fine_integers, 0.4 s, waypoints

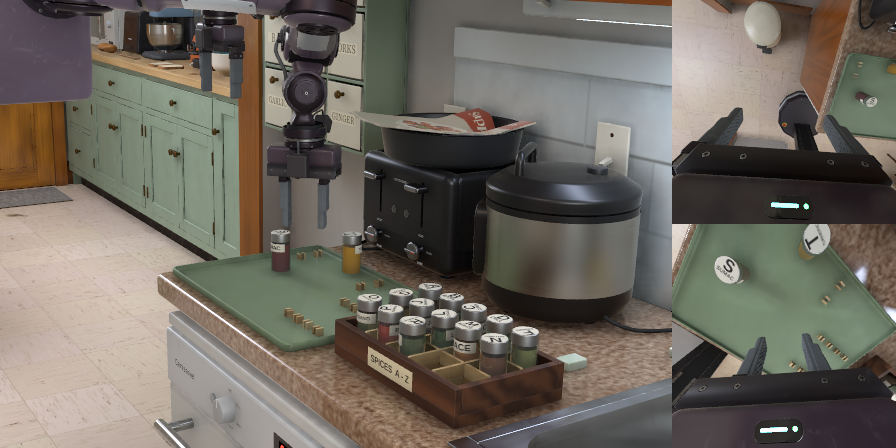R 455 -151 126, 0 -1 -100, 67 -74 1, 47. L 510 242 291, 0 0 -100, 0 -100 0, 110. Base. Camera -370 -1468 527, 54 80 -25, 83 -55 1
45502,-15051,12647,29243,11309,30,4749,50999,24198,29132,-31402,1,27,11000,0,0,0

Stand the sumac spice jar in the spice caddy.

47556,-4122,11003,29310,11335,89,4749,50999,24315,29102,-31409,1,14,11000,13,-7,3
